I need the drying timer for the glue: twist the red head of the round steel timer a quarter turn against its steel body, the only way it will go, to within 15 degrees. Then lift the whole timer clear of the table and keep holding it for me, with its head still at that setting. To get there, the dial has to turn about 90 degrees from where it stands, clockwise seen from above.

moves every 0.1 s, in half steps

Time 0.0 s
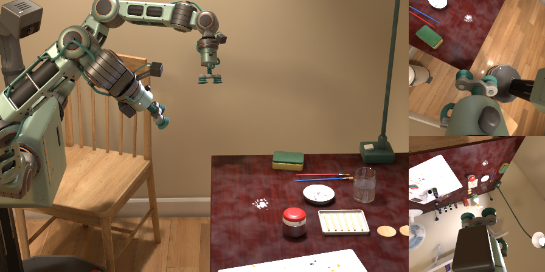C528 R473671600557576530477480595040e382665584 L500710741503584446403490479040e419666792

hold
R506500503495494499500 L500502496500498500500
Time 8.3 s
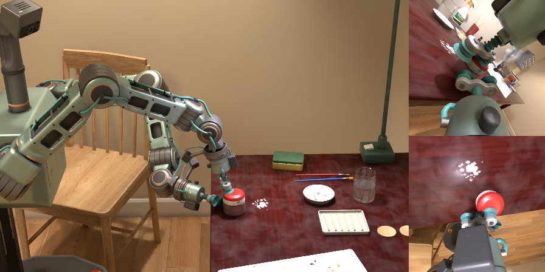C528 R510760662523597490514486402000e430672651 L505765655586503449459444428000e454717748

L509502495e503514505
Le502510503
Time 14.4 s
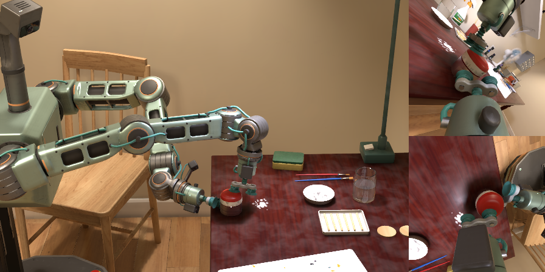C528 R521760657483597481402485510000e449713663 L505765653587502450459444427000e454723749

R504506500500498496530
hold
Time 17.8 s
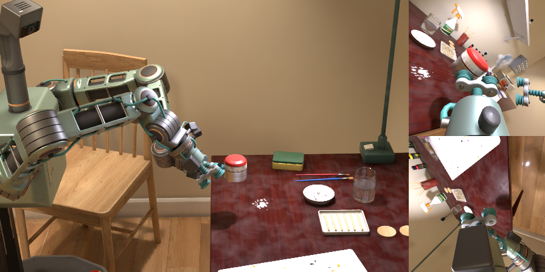C528 R501726621563577492423564505040e406673588 L508736652586501449458444428000e454715756

done
